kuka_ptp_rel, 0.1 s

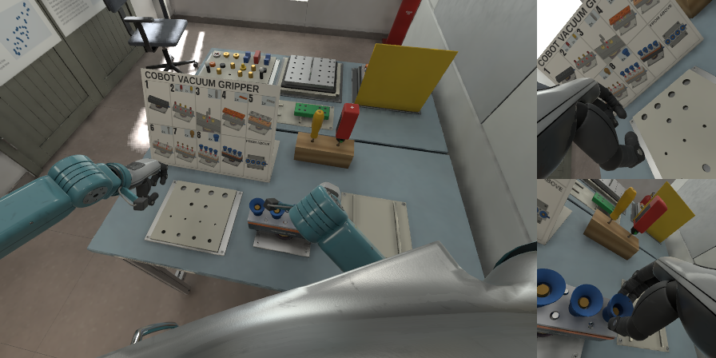R joints -8 11 -30 131 -34 -108 68, 300 -212 140, 0 0 -100, 64 -76 0, 30, tips 15 23 124, 23 69 126, 6 68 125. L joints 51 42 -73 100 39 -52 35, 481 151 138, 0 0 -100, -88 47 0, 14, tips 17 -26 106, 17 -68 108, 6 -44 74. Torso joints 508. Base. Head -17 56. Camera 88 -21 673, 53 -17 -83, -30 -96 0

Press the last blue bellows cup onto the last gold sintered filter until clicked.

R: PTP_REL {A1 -0.18, A2 0.03, A3 0.05, A4 -0.49, A5 0.07, A6 0.56, A7 0.33}
R: GRIP(15.5)
L: PTP_REL {A1 0.03, A2 -0.05, A3 -0.01, A4 -0.10, A5 0.05, A6 0.02, A7 -0.06}
